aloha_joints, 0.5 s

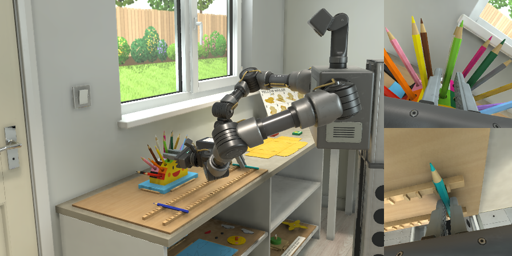R joints 93 35 -125 95 -61 29 -9, 420 -270 30, -46 19 -87, -38 -92 0, 9. L joints 73 13 -124 80 50 -45 -88, 713 6 152, 92 -38 0, -37 -88 29, 22. Torso joints 671. Base. Camera 284 1664 614, 19 -96 -20, -98 -19 -2
[1.274, 0.228, -2.164, 1.403, 0.881, -0.789, -1.538, 0.20, 1.627, 0.608, -2.190, 1.663, -1.063, 0.515, -0.159, 0.08, 0.671, 0.000, 0.000, 0.000]

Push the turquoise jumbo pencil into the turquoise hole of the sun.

[1.324, 0.403, -2.083, 1.649, 0.595, -0.844, -1.494, 0.20, 1.761, 0.663, -2.104, 1.903, -1.092, 0.327, 0.051, 0.00, 0.671, 0.000, 0.000, 0.000]
